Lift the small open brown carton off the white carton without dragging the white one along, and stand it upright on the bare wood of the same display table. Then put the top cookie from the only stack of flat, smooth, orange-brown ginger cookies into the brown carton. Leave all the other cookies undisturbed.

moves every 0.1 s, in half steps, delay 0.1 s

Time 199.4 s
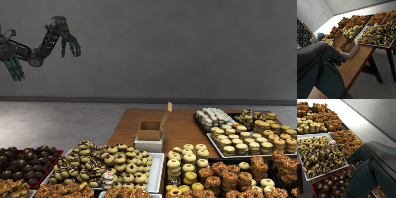C516 R361563568523597512556498417096t515488623i521606624m504606625r487607622e271538522 L386560687501599484424511564096t515512623i521394624m504394625r487393622e314572755

hold
B503500500
B509500500
B519500500
B530500500
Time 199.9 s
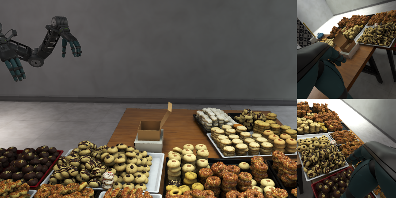C516 R363563568523597512556498417096t515488623i521606624m504606625r487607622e272538522 L388560687501599484424511564096t515512623i521394624m504394625r487393622e316572755

B540501499
B548501499
B555500499
B561500500
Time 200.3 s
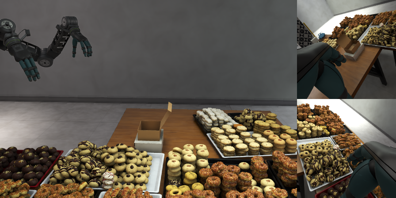C516 R380563566523597513555498417096t515488623i521606624m504606625r487607622e287538521 L405560685501599484424511564096t515512623i521394624m504394625r487393622e331572754

B566501500
B570501499
B572501499
B573501499
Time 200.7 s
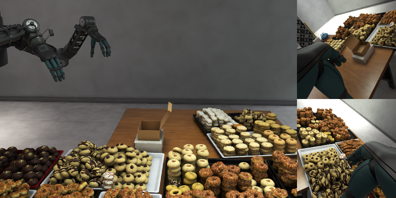C516 R407563563523597512555498417096t515488623i521606624m504606625r487607622e313538518 L433560682501599484424511564096t515512623i521394624m504394625r487393622e357572751

B572501500
B570501499
B566501499
B561501499
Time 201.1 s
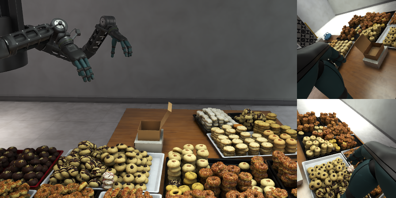C516 R440563560523597512555498417096t515488623i521606624m504606625r487607622e349538515 L466560679501599484424511564096t515512623i521394624m504394625r487393622e394572747

B555501500
B548500500
B540500500
B531501499
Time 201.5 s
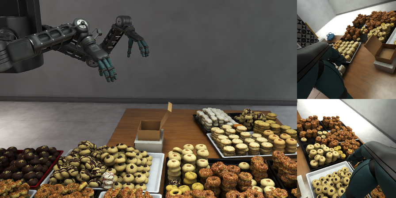C516 R459563558523597512555498417096t515488623i521606624m504606625r487607622e366538513 L485560677501599484424511564096t515512623i521394624m504394625r487393622e411572745

B521501499
B511500500
hold
hold
